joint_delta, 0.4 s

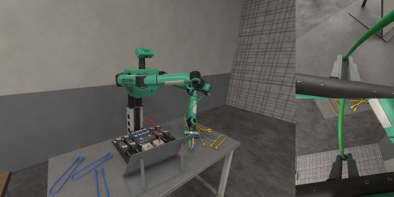R joints 97 3 -88 43 -47 65 -56, 768 135 448, 0 77 -64, -100 0 0, 13. L joints 81 15 -128 66 -133 4 -135, 764 25 33, 51 -53 -68, -79 -60 -13, 12. Torso joints 788. Base. Camera 1347 -788 706, -79 53 -29, 56 83 1

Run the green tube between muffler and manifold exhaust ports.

R503503493493501525516487 L485593620621437576497488 B500500500
